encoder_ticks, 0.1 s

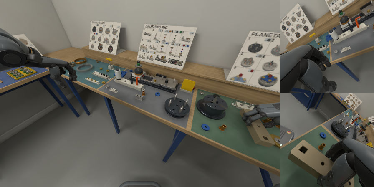R joints 71 120 -88 92 149 -77 -94, 370 -550 935, -1 1 -100, 36 93 0, 42, tips 17 15 124, 26 74 125, 6 74 125, -13 42 57. L joints 83 117 -67 130 100 -59 27, 499 339 1089, 0 0 -100, -98 18 0, 39, tips 17 -19 124, 26 -75 125, 6 -74 125, -13 -40 66. Torso joints 580. Base. Head 0 42. Camera 135 -1 1341, 74 0 -67, 0 -100 0
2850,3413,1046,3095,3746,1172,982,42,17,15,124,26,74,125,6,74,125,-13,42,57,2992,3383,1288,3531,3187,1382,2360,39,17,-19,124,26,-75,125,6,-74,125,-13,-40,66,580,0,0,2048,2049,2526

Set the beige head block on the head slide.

2864,3427,1082,3109,3731,1152,1030,27,19,41,118,25,61,122,6,60,120,-13,42,57,2992,3386,1287,3531,3188,1384,2358,39,17,-19,124,26,-74,125,6,-74,125,-13,-40,66,580,0,0,2048,2050,2526
